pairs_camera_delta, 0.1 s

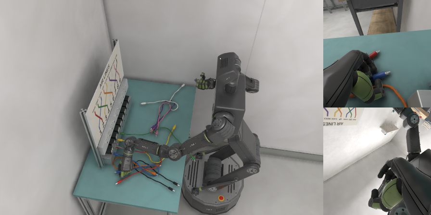R 254 -203 2024, -19 -57 -80, -47 77 -44, 17, tips 17 24 107, 17 69 108, 6 44 74, -10 40 66, -21 39 59. L -268 414 1936, -43 65 63, -19 -74 64, 10, tips 18 -30 104, 17 -67 108, 6 -44 74, -10 -40 66, -21 -39 60. Base. Camera 1746, -2 -64 -77

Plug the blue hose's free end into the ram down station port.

R: position x=+0 y=+0 z=+0 rotation rx=+0.1 ry=+0.0 rz=+0.0 grip=+1 thumb thumb_x=+0 thumb_y=+0 thumb_z=+0 index index_x=+0 index_y=+1 index_z=+0 middle middle_x=+0 middle_y=+0 middle_z=+0 ring ring_x=+0 ring_y=+0 ring_z=+0 little little_x=+0 little_y=+0 little_z=+0 | L: position x=+1 y=+2 z=+3 rotation rx=-0.2 ry=+0.2 rz=-0.3 grip=-3 thumb thumb_x=-1 thumb_y=-2 thumb_z=+2 index index_x=+0 index_y=+5 index_z=+0 middle middle_x=+0 middle_y=+0 middle_z=+0 little little_x=+0 little_y=+0 little_z=+0
